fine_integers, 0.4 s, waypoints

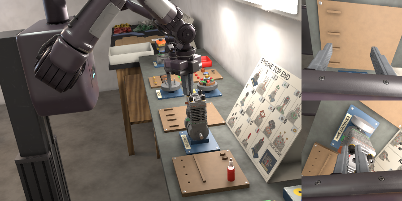R 455 27 190, 0 0 -100, 81 59 0, 11. L 454 254 128, 0 0 -100, 100 1 0, 69. Base. Camera 278 -1108 630, 3 93 -38, 99 -8 -11
45451,2723,18964,14164,28006,-11,1101,45403,25440,12842,22063,22331,-9,6925,0,0,0

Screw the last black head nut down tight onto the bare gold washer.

45486,2741,18998,24541,19551,60,1,45383,25443,12854,22087,22316,8,6925,-2,15,3
